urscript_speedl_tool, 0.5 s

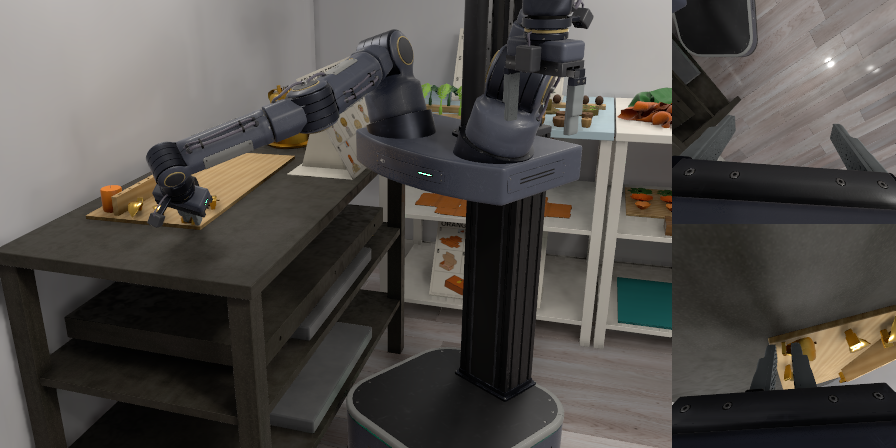R -331 549 1510, 2 74 67, -94 -21 26, 16. L 306 253 1100, 0 100 0, 54 0 -84, 110. Base. Camera 581, -1 35 94, 100 3 0

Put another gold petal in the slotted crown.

speedl(in_tool([0.000, 0.000, 0.000, 0.00, 0.01, 0.00]), a=5) # right
rq_move(255) # right
speedl(in_tool([0.000, 0.000, 0.000, 0.00, 0.00, 0.00]), a=5) # left
rq_move(0) # left
set_base([0.000, 0.000, 0.000])
